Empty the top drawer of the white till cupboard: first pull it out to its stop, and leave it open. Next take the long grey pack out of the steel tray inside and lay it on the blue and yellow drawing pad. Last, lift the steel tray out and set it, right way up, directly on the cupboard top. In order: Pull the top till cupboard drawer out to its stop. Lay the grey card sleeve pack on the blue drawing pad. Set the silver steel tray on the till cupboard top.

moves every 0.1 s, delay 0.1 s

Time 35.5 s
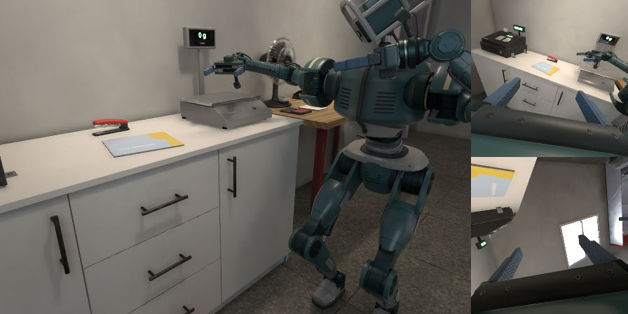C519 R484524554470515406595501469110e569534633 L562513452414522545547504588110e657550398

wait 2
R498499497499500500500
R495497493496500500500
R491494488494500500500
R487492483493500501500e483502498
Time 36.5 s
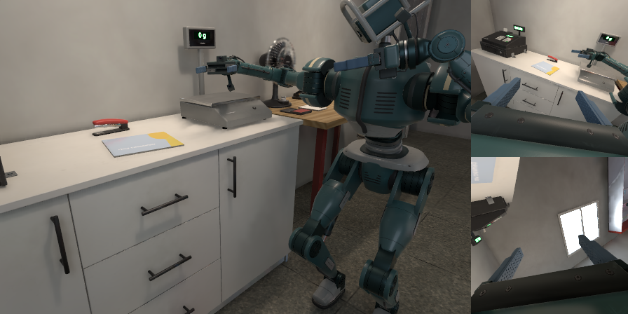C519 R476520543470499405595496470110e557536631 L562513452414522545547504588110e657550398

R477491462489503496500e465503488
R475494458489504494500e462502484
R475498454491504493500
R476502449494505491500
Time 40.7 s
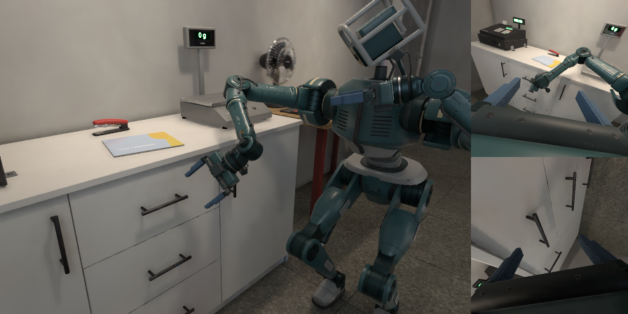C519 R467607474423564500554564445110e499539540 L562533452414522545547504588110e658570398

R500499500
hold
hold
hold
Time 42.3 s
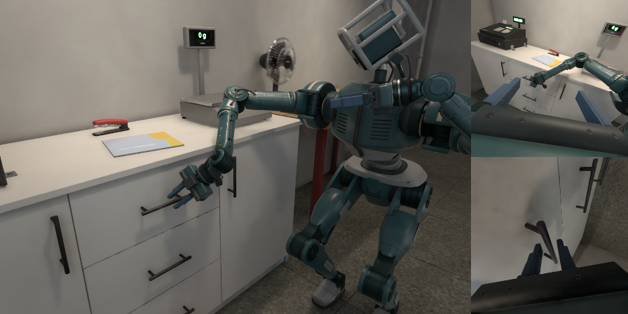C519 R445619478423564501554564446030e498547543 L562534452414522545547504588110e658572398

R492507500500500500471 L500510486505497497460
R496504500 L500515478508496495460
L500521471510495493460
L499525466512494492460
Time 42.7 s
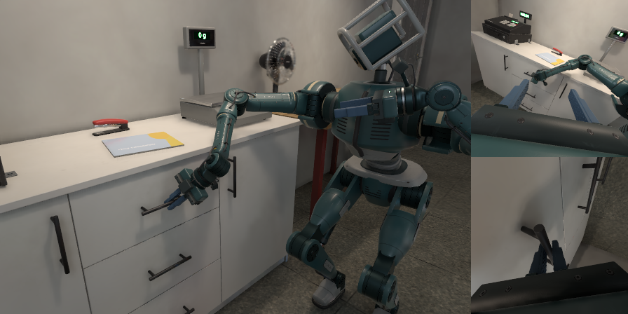C519 R442622478423564501554564445012e498550542 L562539444413524544543492590074e662574399

L498527464513494492462
L497528464513494491500
R503500497 L496528466513493491500
R506500494 L495528468514493491500
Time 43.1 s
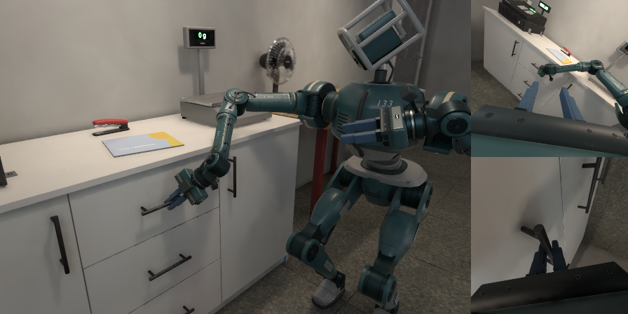C519 R442622478423564501553564445012e498550542 L561550429413527541532470590038e670578401

R512500488 L494529469514494491500
R519500481 L492530470513494491500
R527500472 L490529472513493491500
R531500468 L489530474513493491500
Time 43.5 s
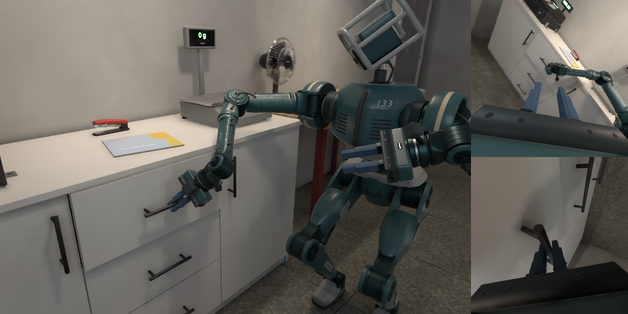C519 R447622474423564501553565445012e498550539 L558563415413530538518448583032e672581403

R532500467 L487530475513493491500
R534500465 L486531476513493491500
R536499462 L484530478513493491500
R537499461 L482531480513494491500
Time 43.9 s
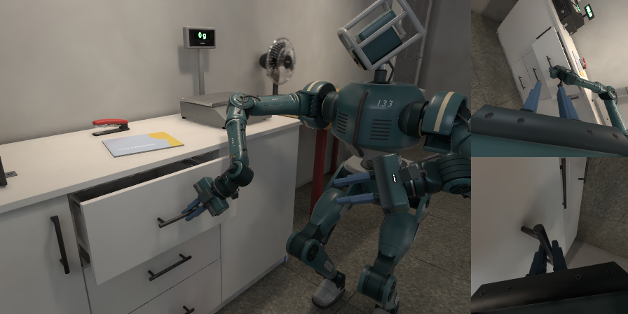C519 R461622459423564501553565445012e502552527 L552576404413535536502431572032e667584403

R537499461 L480532482513494491500
R536499461 L478533483513493491500
R535499462 L476532485513493491500
R534499463 L474533488513493491500
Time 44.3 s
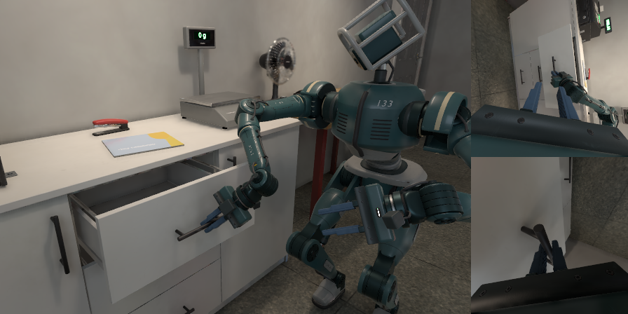C519 R477622444424564502553564445012e509555512 L542590396415539535485418556032e658587403

R530499466 L474532490513494491500
R526499471 L477528491511494492500
R519499477 L482522493508495494500
R514499482 L487515495505497495500
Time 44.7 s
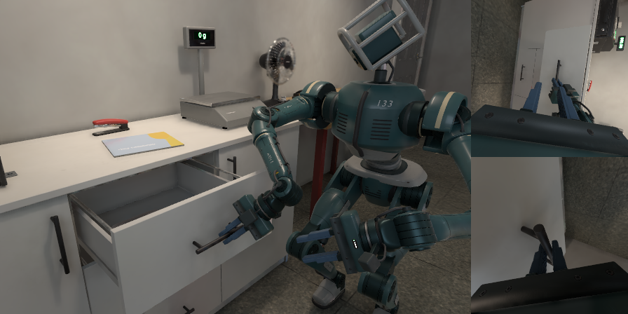C519 R490622431424565502553564445012e520558500 L532602392417543535471412538032e645589405

R508499488 L492509497503498497500
R502499494 L497503498
hold
R498499498
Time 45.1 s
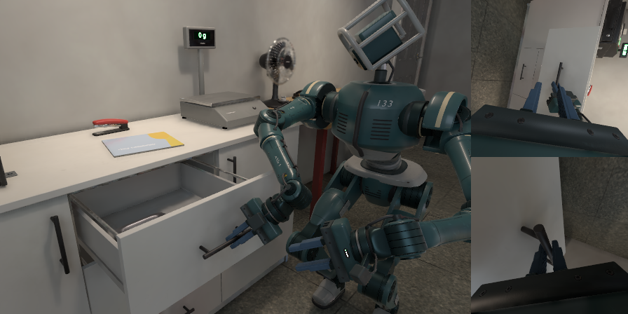C519 R493622427424565502553564445012e525560496 L529605390418544535467412534032e640589406

hold
R498499498500499501517
hold
hold
R499500500500499500500
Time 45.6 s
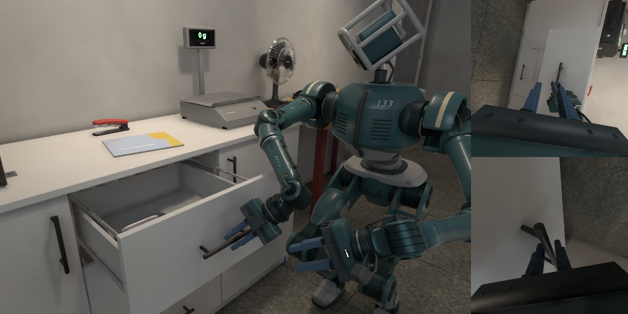C519 R493622426423564501553564445025e525560496 L529605390418544535467412534032e640589406

hold
hold
R503497500
R508493500
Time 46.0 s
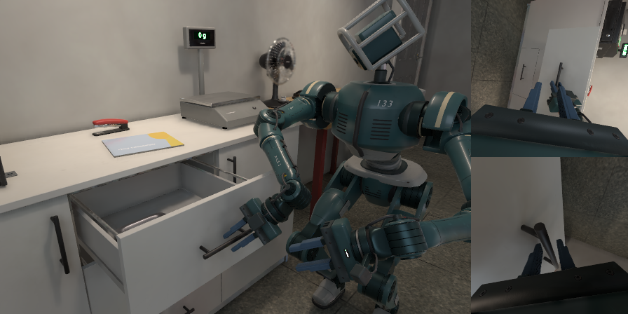C519 R493621426423564501554564446029e524560496 L529605390418544535467412534032e640589406

R514485500498502500500
R519475501496505499500
R516468502494508498500
R509465502491511497500
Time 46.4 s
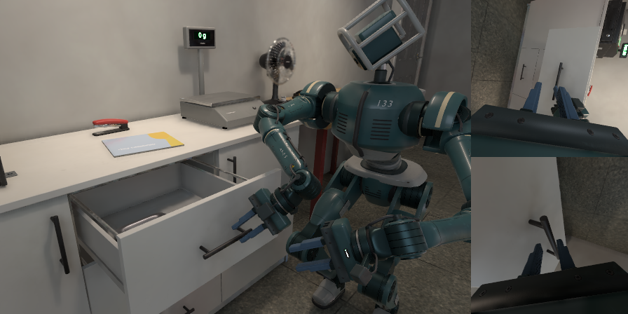C519 R499613427424565501552561440029e524556496 L529605390418544535467412534032e640589406

R504467502490513496500 L498501503
R501469502489514497500 L494502507
R499470503489515497500 L487504512
R498471503489514497500 L481505518
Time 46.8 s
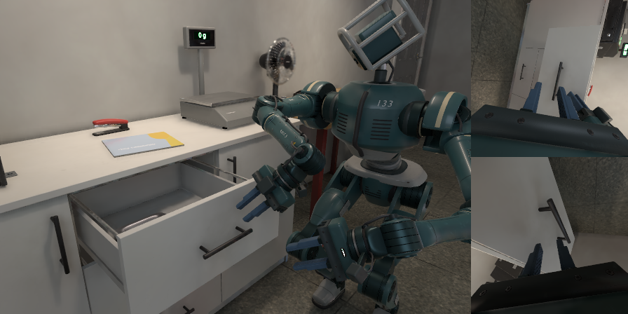C519 R501599428428569505541548422029e523549497 L527606392418544535467412534032e639590406

R498472503489514496500 L475507525
R497475503489514496500 L471509530
R495478503490514497500 L468510533
R494481504490514497500 L467510533
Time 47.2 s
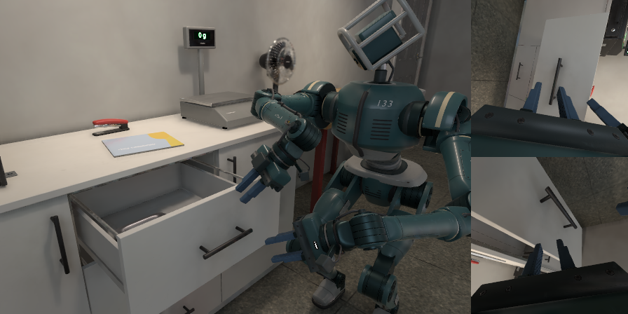C519 R500587429434574508525531408029e522544499 L516610404418544535467412534032e632591409

R493483505489514497540 L467510532500500501500
R493486505489514497540 L468510530
R492489505489514497540 L472510525
R491490505489514497540 L477509519
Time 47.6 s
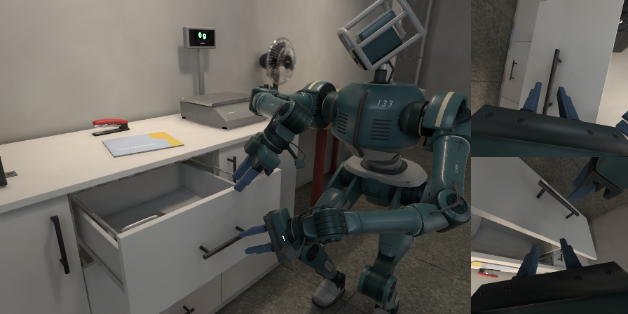C519 R497580431439579508506515401046e520542501 L501615417418544536467412533032e620593415

R490491505489514496540 L480508514
R489492506489514496540 L480509512
R489493506489514497536 L482509509
R489495506489514497500 L486508507
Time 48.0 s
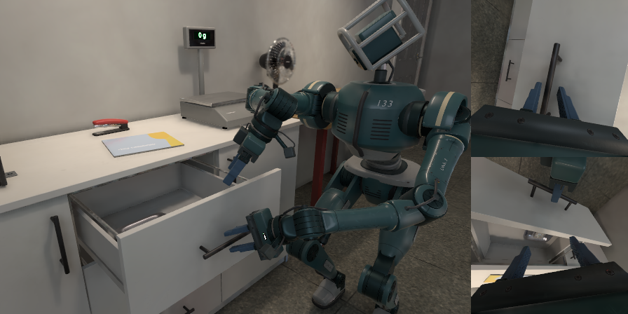C519 R492576434445584507484498401082e517541504 L492619423417544536467412533032e611592422

R488496506489514497500 L491505504500500500468
R487497506489513497500
R488497506490513497500
R488497506490514497500
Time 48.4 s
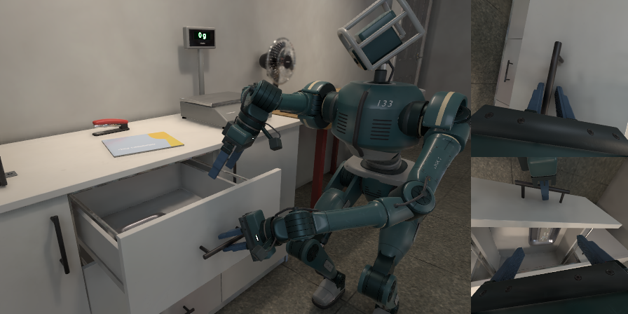C519 R487574437450587503464483408104e514542508 L489620425417544536467411533019e606592426

R487498506489514497500
R487497507489514497500
R488497506489513497500 L501497499
R489498505491511497500 L504497496
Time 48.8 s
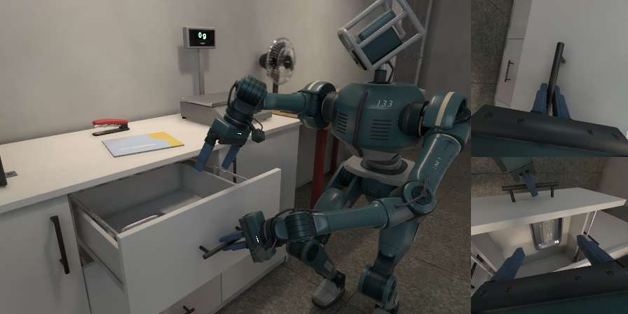C519 R482573439455589499444471422104e510543513 L489621425418544536467412533012e606592426

R491498505493509497500 L509497490
R495499503495507498500 L514497485
R497499502497504500500 L519497480
L522498476
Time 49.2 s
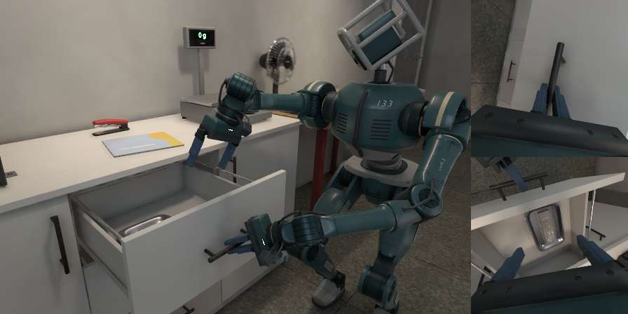C519 R478573441458591495434466433104e508544516 L493621420418544535467412533012e609593423

L525498473
L527498471
L526498472
L523498475499500500500
